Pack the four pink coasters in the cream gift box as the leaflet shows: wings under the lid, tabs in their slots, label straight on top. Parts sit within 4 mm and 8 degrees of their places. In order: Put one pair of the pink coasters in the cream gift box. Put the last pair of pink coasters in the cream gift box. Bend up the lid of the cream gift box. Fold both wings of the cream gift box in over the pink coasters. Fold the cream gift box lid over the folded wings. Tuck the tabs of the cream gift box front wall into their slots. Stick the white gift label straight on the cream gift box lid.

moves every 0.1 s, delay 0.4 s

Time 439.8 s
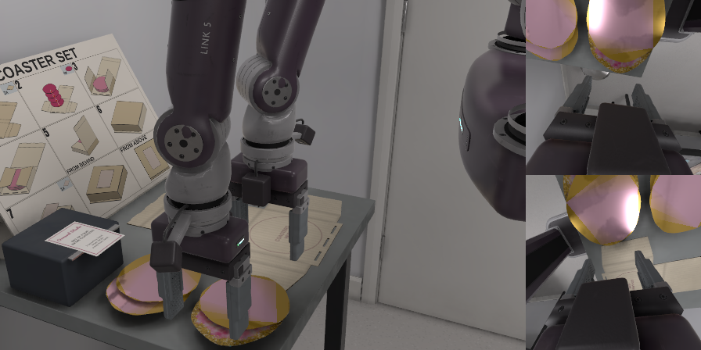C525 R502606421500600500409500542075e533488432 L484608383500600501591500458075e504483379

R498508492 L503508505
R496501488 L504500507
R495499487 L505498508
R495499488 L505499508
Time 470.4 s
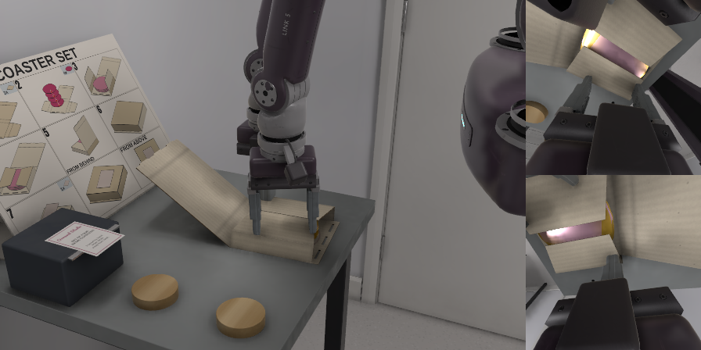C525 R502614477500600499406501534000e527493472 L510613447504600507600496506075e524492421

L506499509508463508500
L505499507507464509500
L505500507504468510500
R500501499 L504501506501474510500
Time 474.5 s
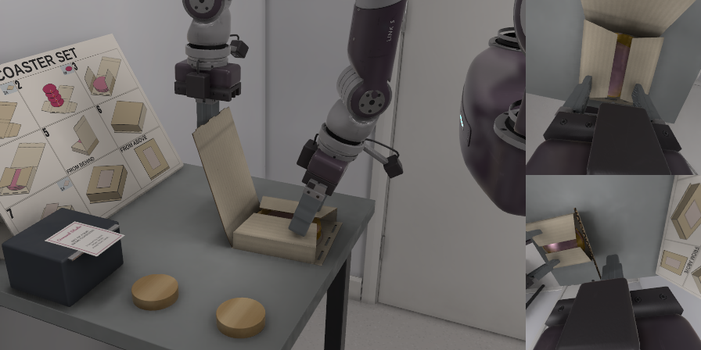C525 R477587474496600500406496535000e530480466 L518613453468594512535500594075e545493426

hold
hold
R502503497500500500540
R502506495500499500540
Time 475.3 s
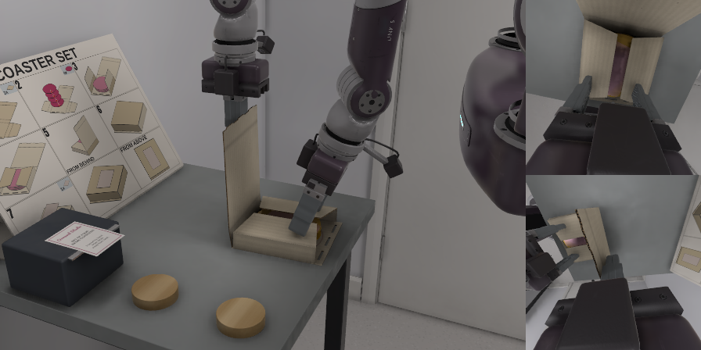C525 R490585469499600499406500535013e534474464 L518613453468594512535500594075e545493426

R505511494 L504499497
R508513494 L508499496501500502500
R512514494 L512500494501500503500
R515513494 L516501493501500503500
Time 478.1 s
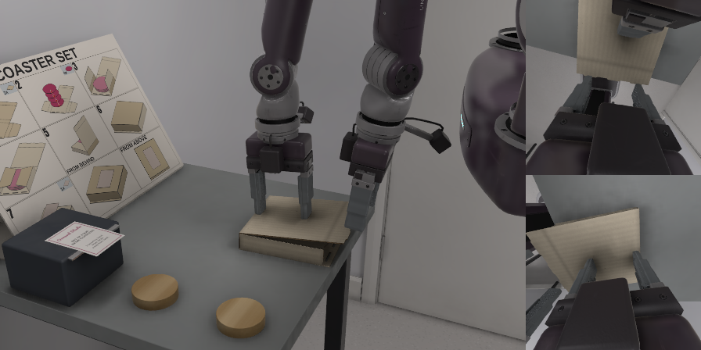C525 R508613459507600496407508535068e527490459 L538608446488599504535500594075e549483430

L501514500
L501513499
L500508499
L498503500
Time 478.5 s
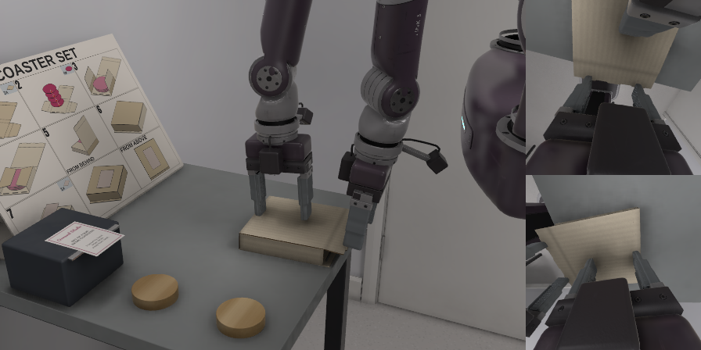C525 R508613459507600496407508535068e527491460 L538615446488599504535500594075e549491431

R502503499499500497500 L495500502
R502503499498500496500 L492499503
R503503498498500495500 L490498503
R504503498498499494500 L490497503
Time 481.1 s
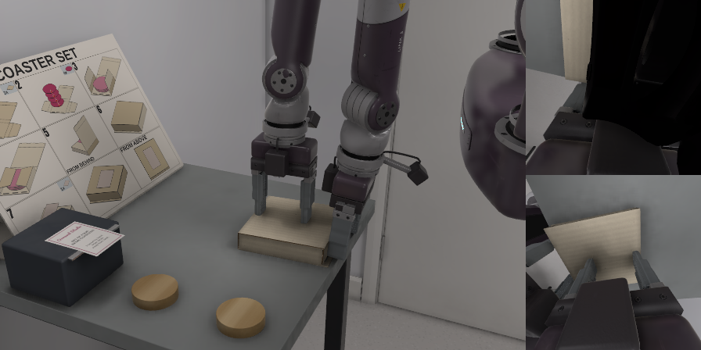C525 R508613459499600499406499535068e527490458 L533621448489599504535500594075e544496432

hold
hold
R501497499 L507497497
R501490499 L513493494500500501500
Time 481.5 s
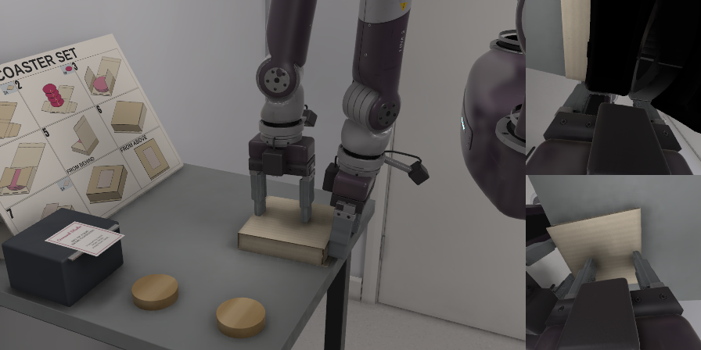C525 R508613459503600497406504535068e527490459 L533621448488599504535500594075e545496431

R500480503 L510482492501500504500
R499473508 L502471492503500507500
R497472517500500501500 L497468492503500508500
R495475526501500502500 L495471492502500507500
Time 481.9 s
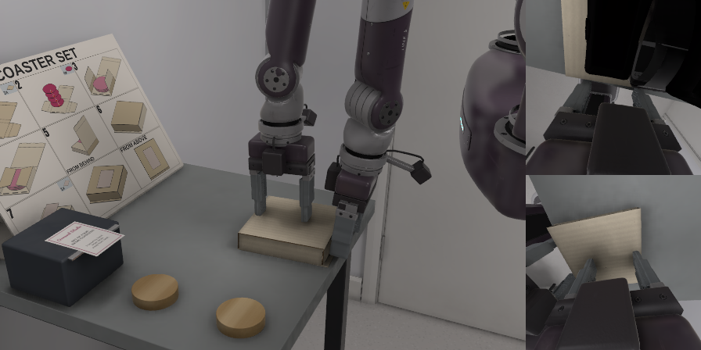C525 R508613459503600497406504535068e527490459 L534620448488599504535500594075e545496431

R493479533501500502500 L494475492501500506500
R493483533501500502500 L494479494501500504500
R496490521 L497487496
R499496507
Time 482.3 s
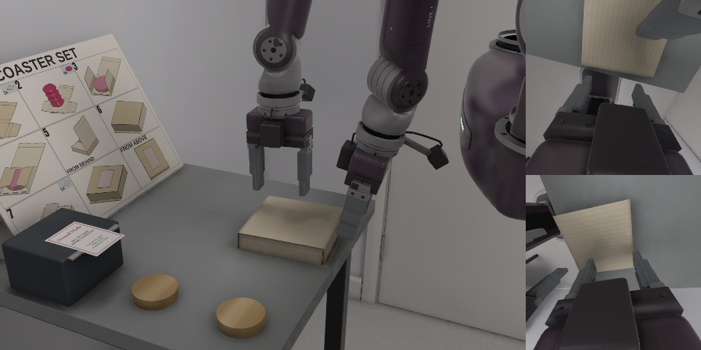C525 R507602464502600497406503535068e531482462 L535609445479597508535500594075e552487423

hold
R501499499
hold
hold
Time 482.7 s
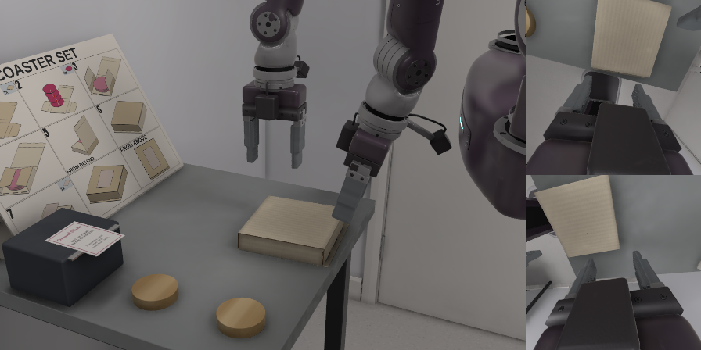C525 R505596475500600497406501535068e534477470 L533602443475596509535500594075e554480417

B496499499
L501499499500500501500 B484497497
B469495495
B456493493
B448492491
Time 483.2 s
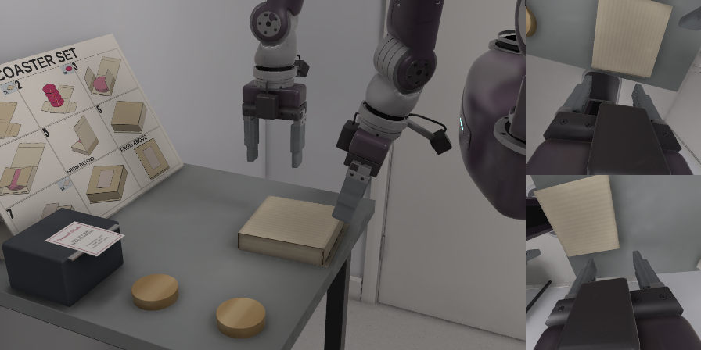C525 R505596475500600498406501535068e535477470 L533602443475596509535500594075e554480418

B448491491
B455492492
B467495494
B483498497
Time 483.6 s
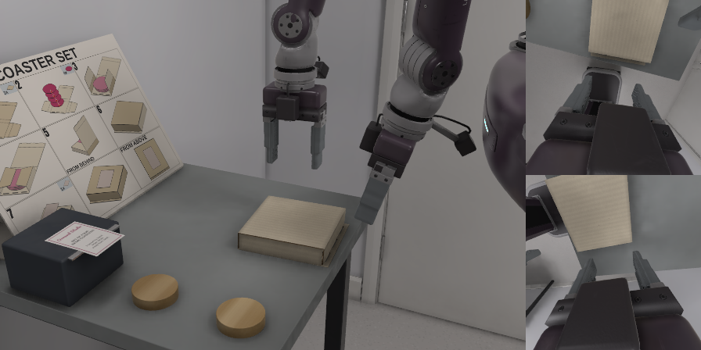C525 R516596475500600498407501536068e547476469 L544602442474596510536501593075e566480416

hold
hold
hold
hold
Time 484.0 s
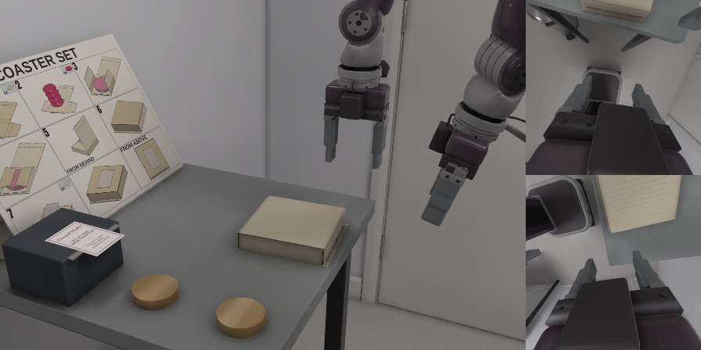C525 R539596473499600498408500538068e567477467 L566601440473596510539501592075e585480414

hold
hold
hold
hold
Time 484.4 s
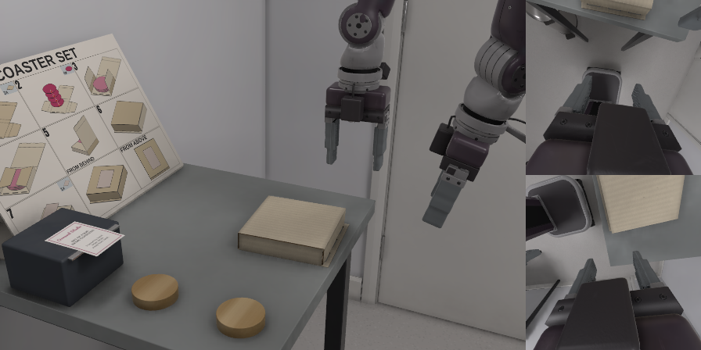C525 R538597473500600498408501538068e568477466 L565602440474596510539501592075e586480414

hold
hold
R495499499 L474499492495508509460
R488499500 L446499484490516517460
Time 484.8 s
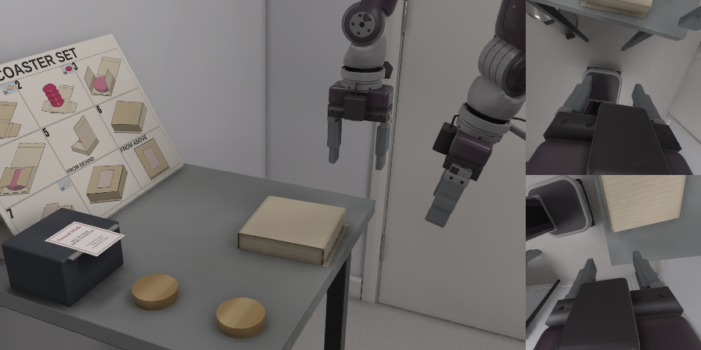C525 R539596473500600498408501539068e568477466 L566601440474596510539501592075e586480414

R485499500500499500500 L433499481488520520470
R484500500 L432498482487521521500
R485499500501499500500 L434497482487520522500
R486499501 L435496482488520522500
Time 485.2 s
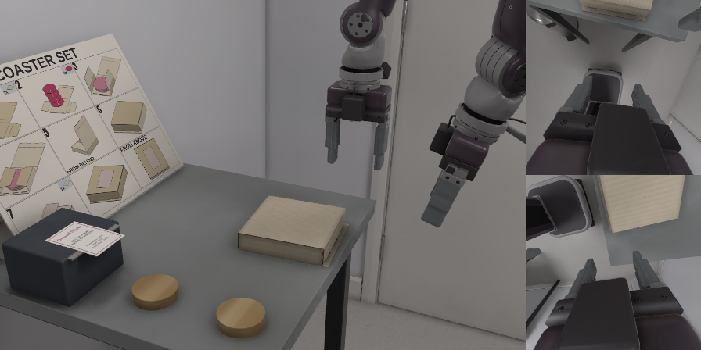C525 R538596473500600498408501539068e568477466 L562601439470595509542505590060e585481414

R486499501501499501500 L435496482488520522500
R486499500e496504500 L435496484488520522500e472524484
R485499500e494506500 L435496484488520522500
R485499500500499500500e494508500 L436496484488520522500
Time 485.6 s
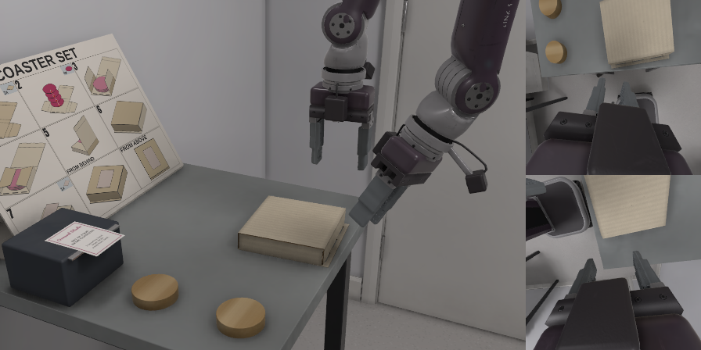C525 R531596474500600498407501537068e566480466 L533601432446584505561535571030e573486412

R485499501 L437495485488520522500
R486499501 L437495484487520522500
R485499501 L438495485488520522500
R486500500501499501500 L439496485488521522500
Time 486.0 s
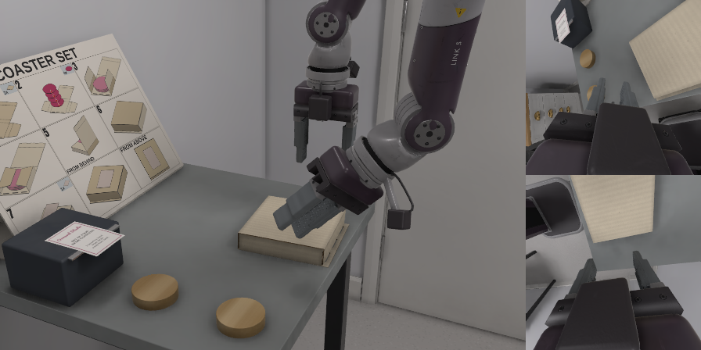C525 R526596474500600499407500537068e564482466 L509600426428569509564561547030e561495405

R486499500 L439496485488521521500
R486499500 L444496486489519519500
R492499500 L466497490492512513500
L490498495
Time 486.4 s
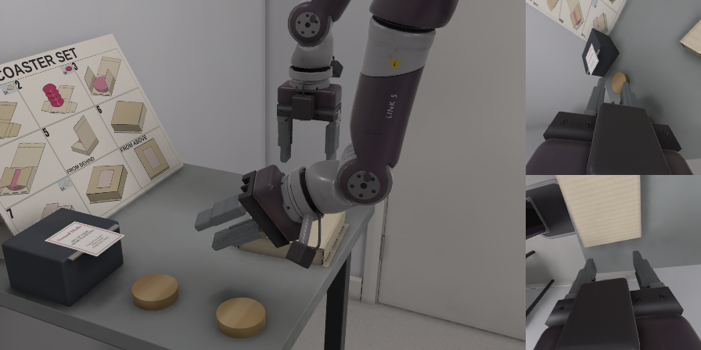C525 R518596475500600499407500536068e562486466 L478599420414545524548587513030e547507394

R502499501
L502497500
hold
hold
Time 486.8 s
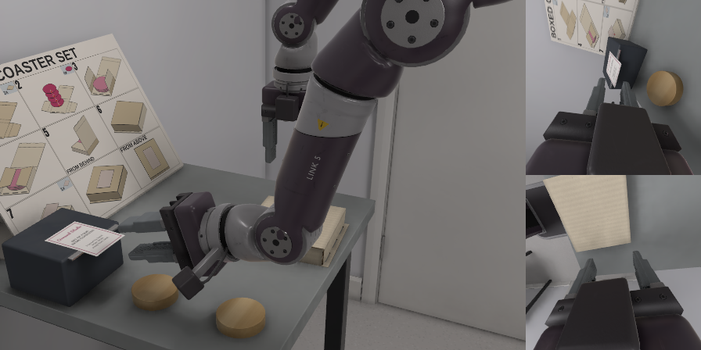C525 R512596475500600500406500535068e560489465 L456598415413527540525596489030e536520382

R500499500
R501499501500499500500
hold
hold
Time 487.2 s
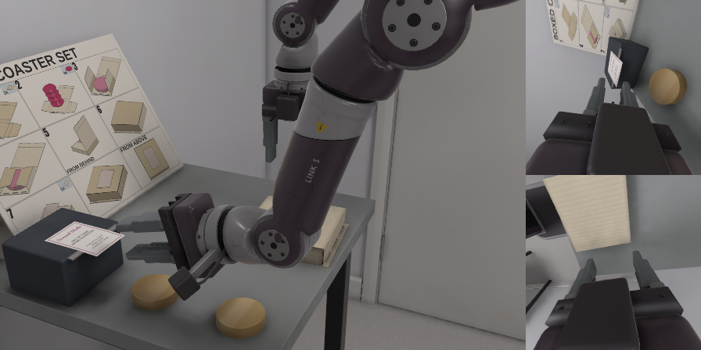C525 R513596475499600500406499535068e560489465 L456598414413527541524596488030e536520381

hold
L497503503501501501500
L492508506
L490510507
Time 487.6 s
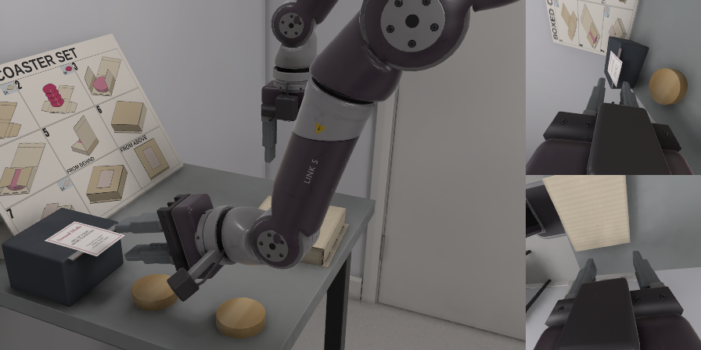C525 R512596475499600500406500534068e560489465 L456598414413527541524596488030e536520381

R501499500 L489508507500500501500
L488505507
L488503506
L493501503
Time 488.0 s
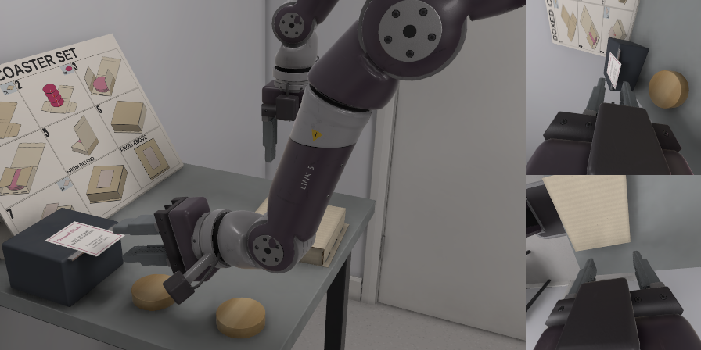C525 R513596475499600500406499534068e560489465 L455599415413526541523597489030e535523382

hold
L501499500
hold
R501499500500500500460 L501499500500500500470
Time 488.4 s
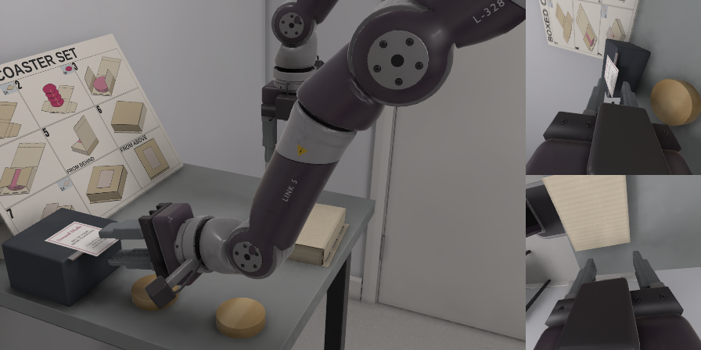C525 R512596475499600500406499534068e560489465 L448603419412525542522597489030e534529383

R501499500500500500460 L501498500
R501499500500500500462
L501500500
L501501500
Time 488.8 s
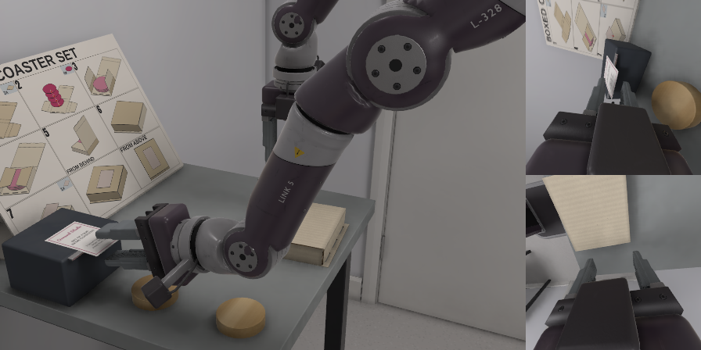C525 R513596475499600500406500534065e560489465 L448603419412525542522597489029e534530383

L502493500
L504484499
L509477501
L516476504
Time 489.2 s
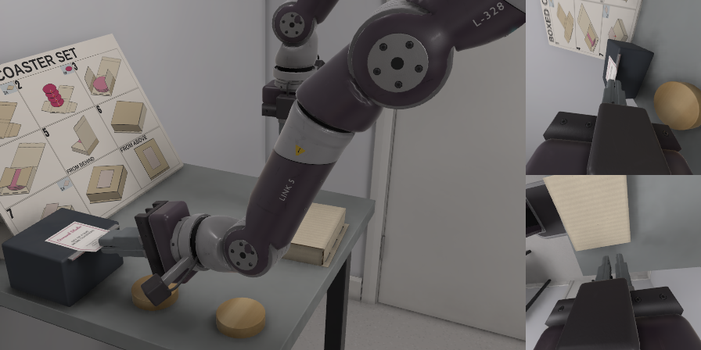C525 R513596475500600500406500534012e560489465 L448602419412524542521597490000e534530383

L528485511500499500500
L539495518500498500500
L544501522500497499500
L546503523
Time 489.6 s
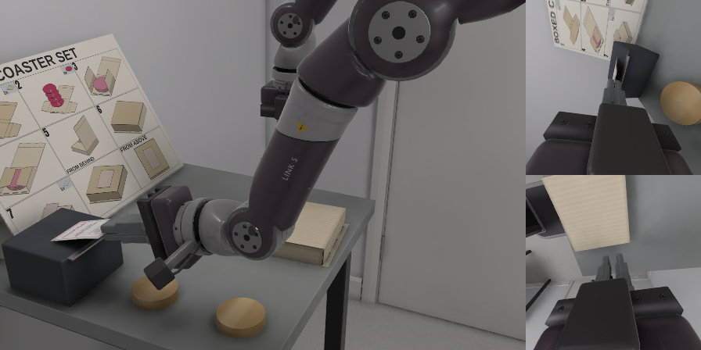C525 R512596475500600500406500534012e560489465 L450595419412525541522597489000e534523383

L547503522500498500500
L547502521500498500500
L547502521500498500500
R501499499 L546503521500498500500
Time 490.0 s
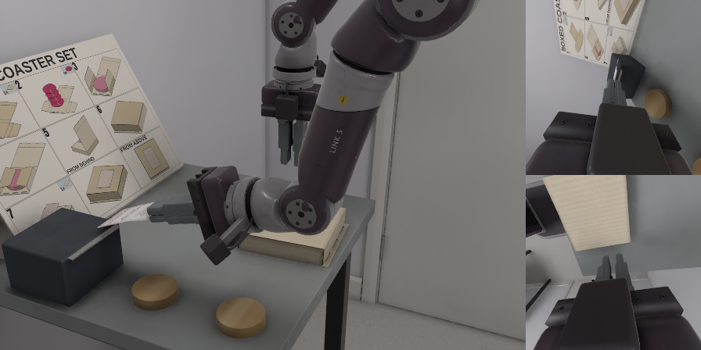C525 R512596475500600500406500534012e560489465 L463593425412526539524597489000e541516390

R500499498 L546505521500498500500
R500499496 L546507522
R500499494 L546510522500499499500
R499499493 L544511522
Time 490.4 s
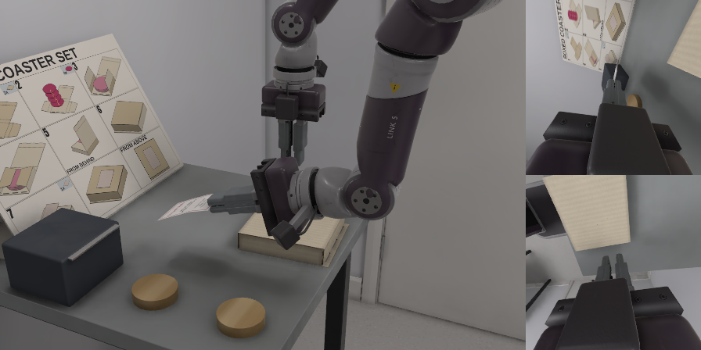C525 R513596475500600500406500534012e560489465 L485595435411527536525596490000e551513400

R499499493 L544511522500500498500
R499499493 L542512521
R499498494 L533514516499500499500
L522516509
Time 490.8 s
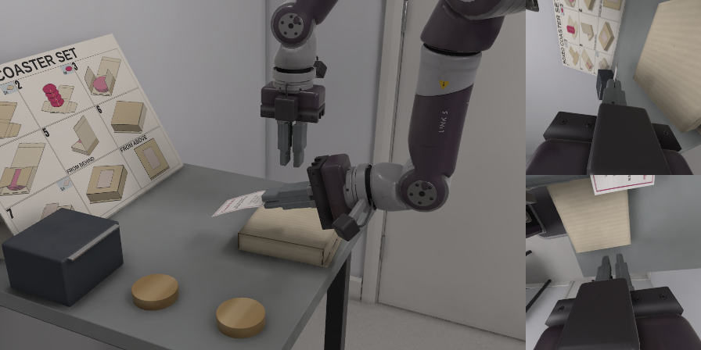C525 R512596474500600500406500534012e560489464 L502598443410527534526596490000e563515411

R500499498 L511516504500501499500
L505515500
L502509498
hold
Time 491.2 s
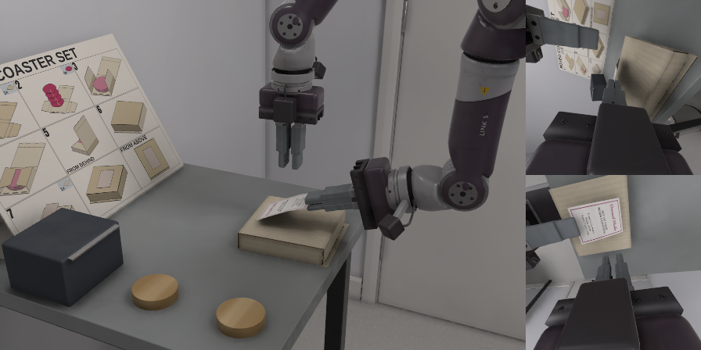C525 R511596471500600500406500534012e559489463 L520604452410529533527596490000e576519419

L501499499
hold
hold
hold
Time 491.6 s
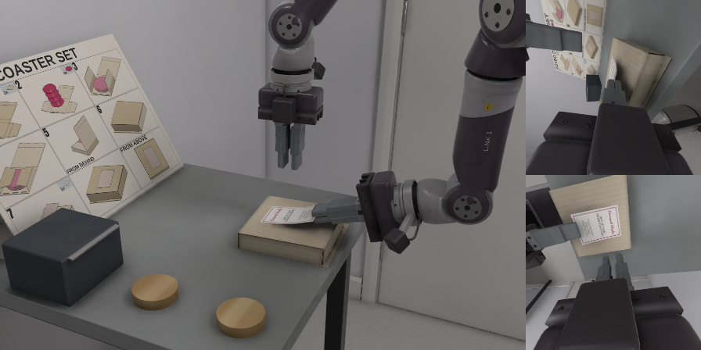C525 R511596471500600500406500534012e559489463 L522610453411530534528595489000e578525420

hold
R501499498
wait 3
R496508487 L501498499
R491517475 L502498498500499500500
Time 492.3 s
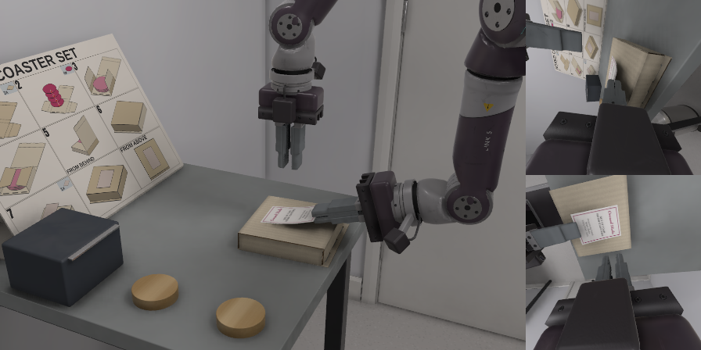C525 R511596471500600500406500534012e559489463 L522610453411530534528595489000e578525420

R488522470 L502499497
R489522473500501501500
R494524482
R498523490 L501499499
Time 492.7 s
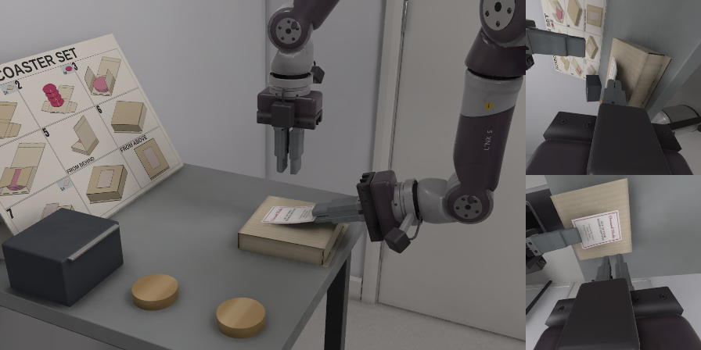C525 R510598468500600500406500534012e559490462 L522609453411530534528595489000e578525420

R499516497
R500509499
R501505499
R501504499
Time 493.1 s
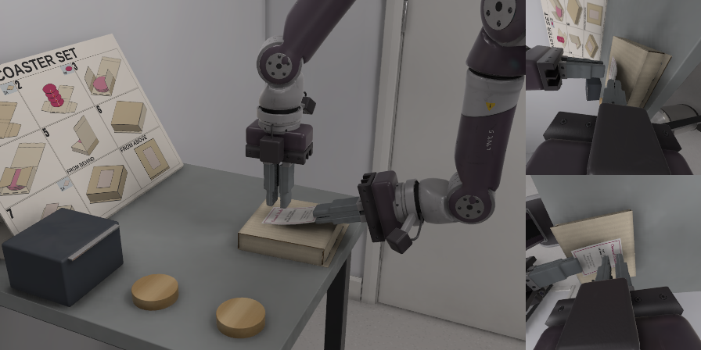C525 R506609458500600500406500535012e555500455 L522609452411530534528595490000e579524421

hold
hold
R501502499
hold
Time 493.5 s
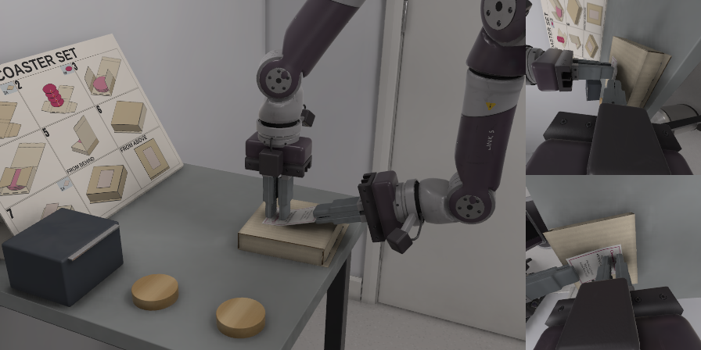C525 R506612458499600500406499535012e554505455 L522609452411530534528595489000e578524420

L502499499500500500514
R501503499 L502499499500500500508
R501503499
hold
R500503499 L501499499
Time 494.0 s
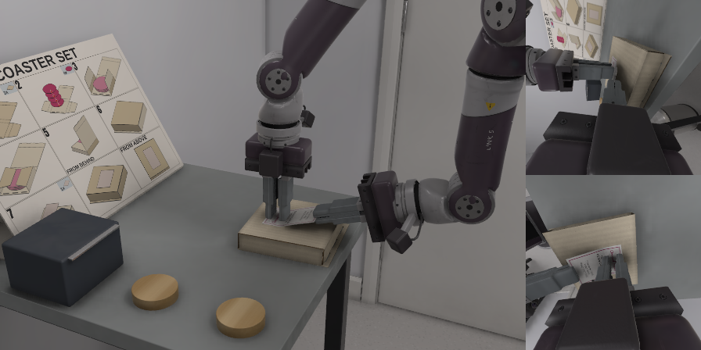C525 R506613458499600500406499535012e554505455 L522609452411530533528595489000e578524420

L506497497
R501502499 L513495495
R501495499 L517494493
R502488499 L516493492
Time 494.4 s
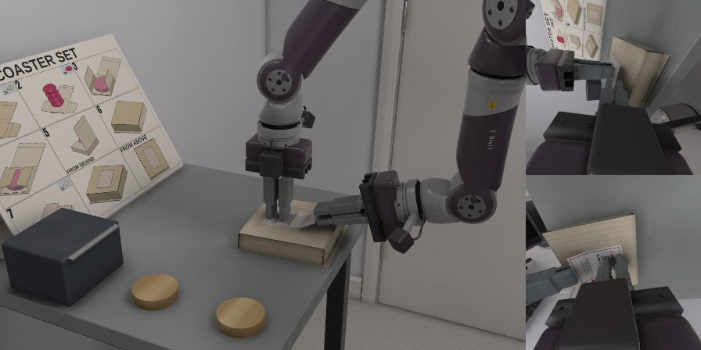C525 R506613458499600500406499535012e554506455 L523609452411530533528595489006e579524421

R511487495 L509489487
R522492491 L502485482
R527495489 L498483479
R525497490499501499500 L497484479
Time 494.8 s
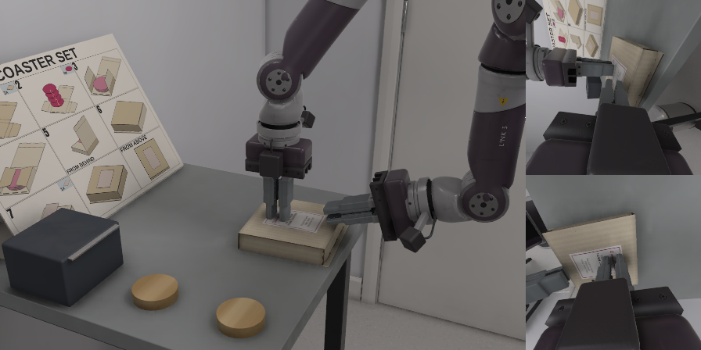C525 R506613458499600500406500535012e554505455 L527608450411530534528595489006e582522421

R517503494 L498490487
R508509497
R503512499 L500499499500499501500
R501510500
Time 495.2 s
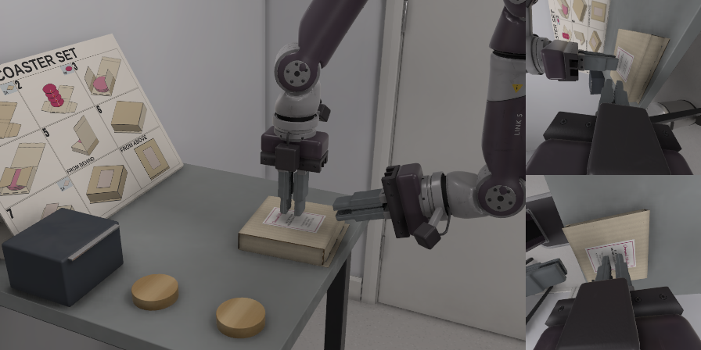C525 R512609456499600500406499535012e556497453 L529603445411531534529595489006e582516419

R501506500
hold
hold
hold
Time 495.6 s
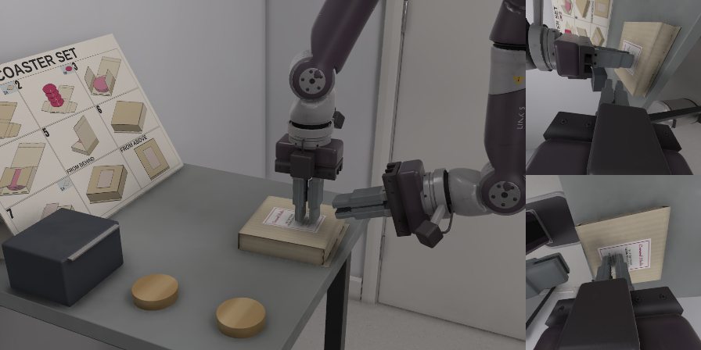C525 R517612453500600499407500536012e556497453 L528600440411530533528595489006e581514418

L500500500
hold
R501504499
hold
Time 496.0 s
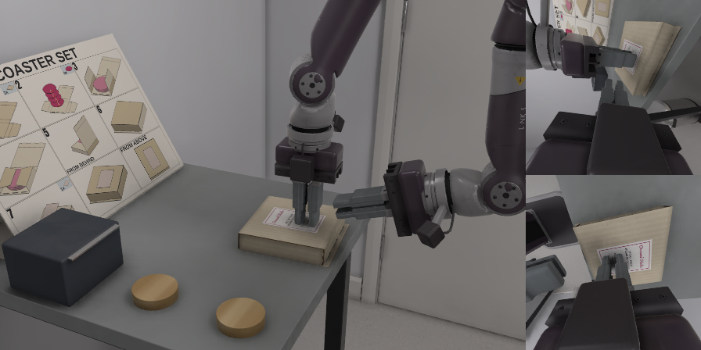C525 R517613454499600499407500536012e556498453 L528600440410530533528595490006e582514418

R501505499
R501503499
R501494499
R501485499
R500485500
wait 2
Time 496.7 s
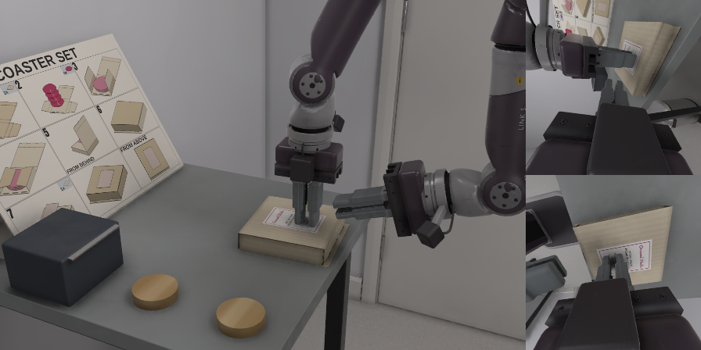C525 R517613454499600499407500536012e556498453 L528600440410530533528595489006e581514418

R501499499
R501497502500500500540 L500498499500500500540
R503484515500500500540 L498492492500500500540
R505470528500500500533 L495486484500500500539
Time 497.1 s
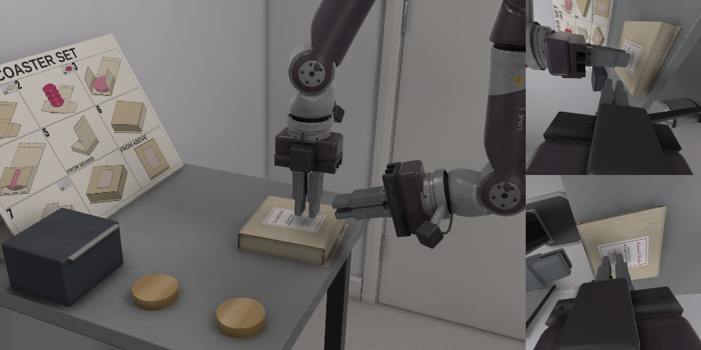C525 R517609454500600499407500536012e557495453 L528600440410530533528595489006e582514418

R506464535 L493482480
R506463537501499500500e506485513 L493481479e490483484
R505463537e516475521 L493481479
R506465535 L493483480
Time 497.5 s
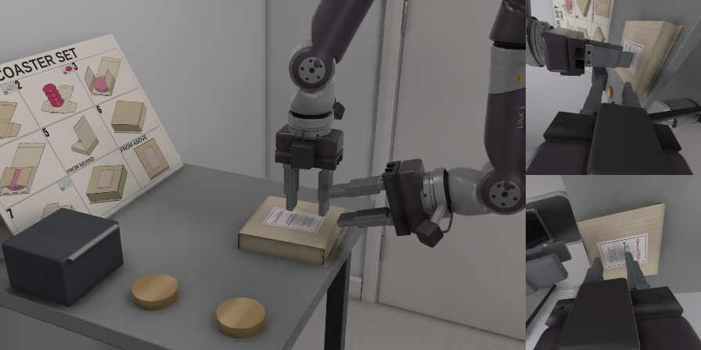C525 R518607456500600499407500536052e558493454 L528599439411530533528595489047e581513417

R505477522 L496489488
R502492508
hold
hold
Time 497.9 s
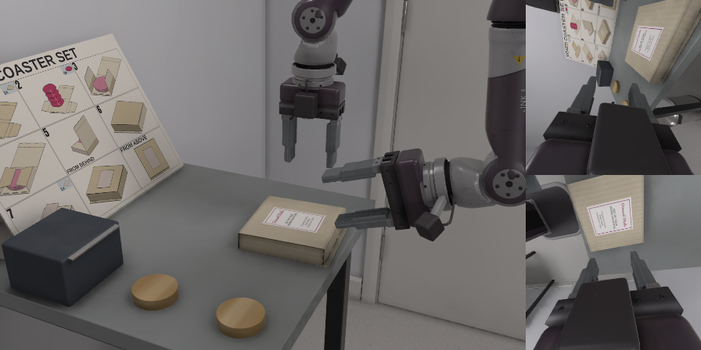C525 R520591472499600499406500535060e564481463 L525591431411530533528595489060e577505411

R501499499
hold
hold
hold
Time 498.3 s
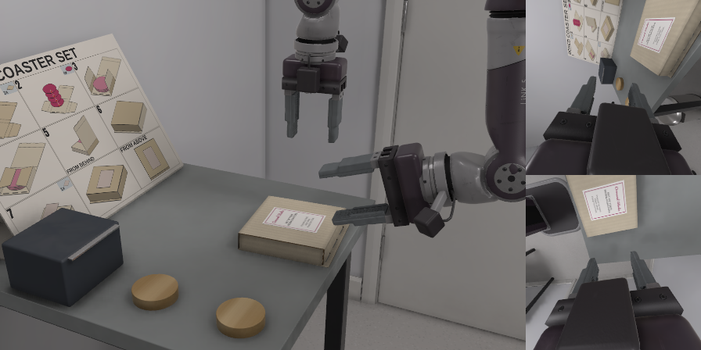C525 R521586478499600499406500535060e567478466 L523589428411530533528595489060e575503409

hold
hold
hold
hold
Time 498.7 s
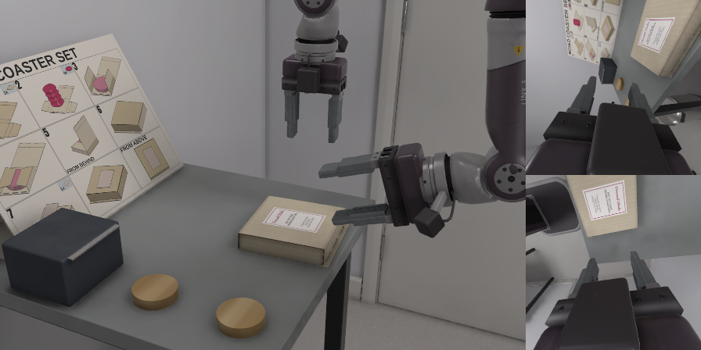C525 R521586477500600499406500535060e567478466 L523589428411530533528595489060e575503409

hold
hold
hold
hold
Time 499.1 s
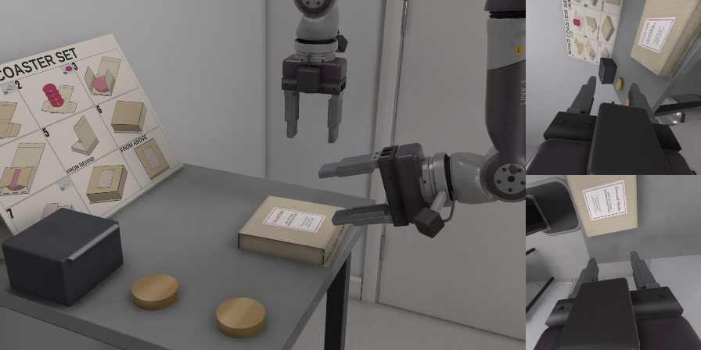C525 R521586477500600499406500535060e567478466 L523589428411530533528595489060e575503409

hold
hold
hold
hold
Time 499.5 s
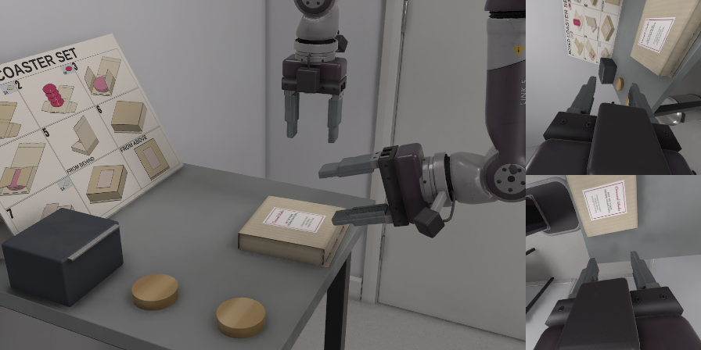C525 R521586477500600499406500535060e567478466 L523589428411530533528595489060e575503409

done
